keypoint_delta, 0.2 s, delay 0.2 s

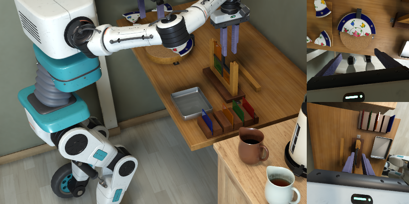R 195 934 1424, 0 100 -1, -95 -1 -32, 28. L -90 948 1716, 0 100 0, 57 0 -82, 128. Base. Camera 1131, -6 63 78, 100 9 0

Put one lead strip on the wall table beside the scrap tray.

R499570514501499502501499502 L500500499
